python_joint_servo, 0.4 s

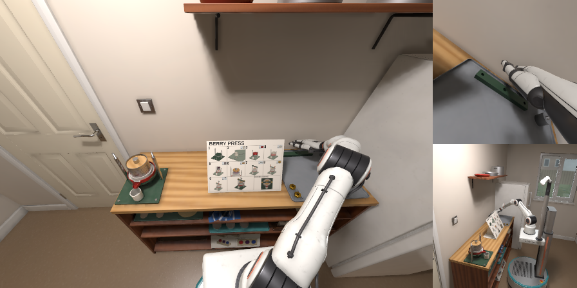R joints 47 57 63 37 46 -91, 683 -495 37, 9 0 -100, 100 -3 9, 22, tips 86 143 107, 38 188 153, 10 186 171, -23 187 156, -56 172 123. Torso joints 519. Base. Camera 22 146 775, 75 -7 -65, -9 -100 0
arm.servo_j([0.828, 0.987, 1.095, 0.641, 0.805, -1.584])
arm.gripper.move(0.022)
arm.move_thumb(0.086, 0.143, 0.107)
arm.move_index(0.038, 0.188, 0.153)
arm.move_middle(0.010, 0.186, 0.171)
arm.move_ring(-0.023, 0.187, 0.156)
arm.move_little(-0.056, 0.172, 0.123)
torso.move(0.519)
base.move(0.000, 0.000, 0.000)

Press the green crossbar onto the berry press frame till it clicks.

arm.servo_j([0.817, 0.994, 1.062, 0.646, 0.805, -1.570])
arm.gripper.move(0.000)
arm.move_thumb(0.046, 0.112, 0.135)
arm.move_index(0.040, 0.163, 0.168)
arm.move_middle(0.008, 0.057, 0.092)
arm.move_ring(-0.014, 0.052, 0.088)
arm.move_little(-0.031, 0.051, 0.086)
base.move(0.002, 0.000, 0.003)
